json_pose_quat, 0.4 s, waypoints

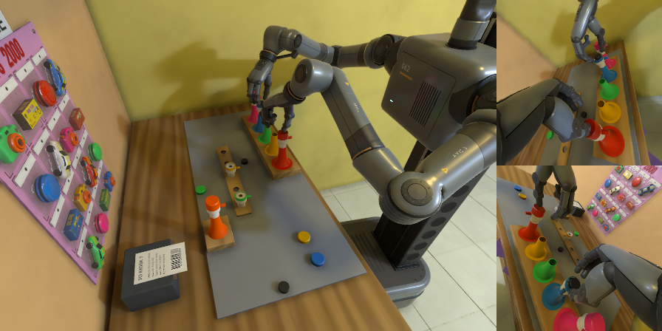R 519 -287 168, 1 1 -100, 76 64 1, 33, tips 17 22 124, 26 72 124, 6 72 125, -13 40 67. L 509 -77 178, 1 -1 -100, -64 77 -1, 36, tips 18 -22 123, 26 -75 124, 6 -76 125, -13 -40 66. Base. Camera 701 616 626, -10 -75 -65, -99 16 -3
{"right": {"position": [0.519, -0.287, 0.168], "rotation": [0.003, 0.421, 0.907, 0.006], "gripper": 0.033, "thumb": [0.017, 0.022, 0.124], "index": [0.026, 0.072, 0.124], "middle": [0.006, 0.072, 0.125], "ring": [-0.013, 0.040, 0.067]}, "left": {"position": [0.509, -0.077, 0.178], "rotation": [0.001, -0.339, 0.941, -0.007], "gripper": 0.036, "thumb": [0.018, -0.022, 0.123], "index": [0.026, -0.075, 0.124], "middle": [0.006, -0.076, 0.125], "ring": [-0.013, -0.040, 0.066]}, "base": [0.000, 0.000, 0.000]}

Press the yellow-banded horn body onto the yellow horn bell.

{"right": {"position": [0.537, -0.270, 0.199], "rotation": [0.003, 0.425, 0.905, 0.005], "gripper": 0.041, "thumb": [0.017, 0.018, 0.124], "index": [0.026, 0.076, 0.124], "middle": [0.006, 0.076, 0.125], "ring": [-0.013, 0.040, 0.066]}, "left": {"position": [0.528, -0.073, 0.197], "rotation": [0.002, -0.341, 0.940, -0.007], "gripper": 0.040, "thumb": [0.017, -0.018, 0.123], "index": [0.027, -0.076, 0.124]}}
